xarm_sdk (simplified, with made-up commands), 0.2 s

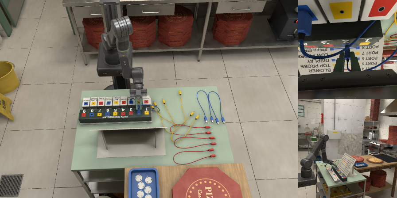R 530 178 99, 83 -1 -56, -1 100 -3, 14. Base. Camera 1491 225 1536, -58 1 -81, 3 100 -1
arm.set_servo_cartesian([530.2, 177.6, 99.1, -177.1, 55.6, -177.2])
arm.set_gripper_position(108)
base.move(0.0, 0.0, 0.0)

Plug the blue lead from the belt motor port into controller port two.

arm.set_servo_cartesian([530.6, 177.8, 95.8, -177.3, 54.8, -177.3])
arm.set_gripper_position(0)
base.move(0.1, -0.1, 0.0)
